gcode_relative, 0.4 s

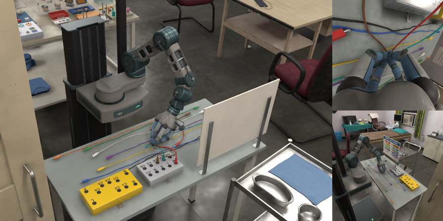R 403 36 21, -2 -59 -81, -73 -55 41, 0, tips 0 -9 157, 9 0 157, 0 9 157, -8 0 158. Base. Camera 1520 -892 1289, -60 53 -60, 63 77 5

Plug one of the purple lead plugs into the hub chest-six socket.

G91 G1 X-1.7 Y-40.2 Z-0.7
